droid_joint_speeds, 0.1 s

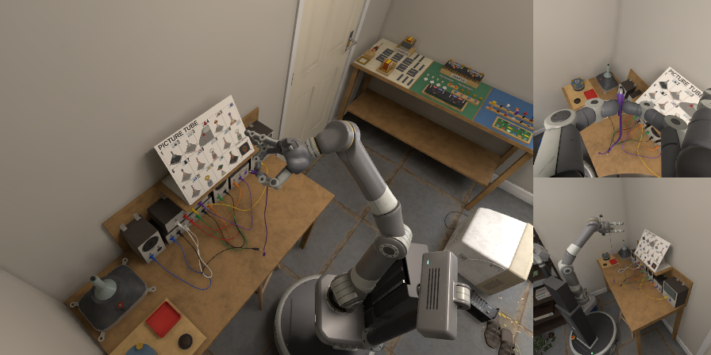R joints -25 -13 -52 59 -1 98 14, 484 -164 685, 84 22 -49, 32 -94 14, 4, tips 0 -17 158, 30 126 155, 0 10 161, -30 125 156. Torso joints 533. Camera 449 423 1460, 0 -59 -81, -99 -10 7

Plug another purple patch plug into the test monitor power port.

[-0.04, 0.24, -0.94, -0.20, 0.45, 0.64, -0.81, 1.00, 0.000, 0.000, 0.000, 0.000, 0.000, 0.000, 0.000, 0.000, 0.000, 0.000, 0.000, 0.000, -0.002]
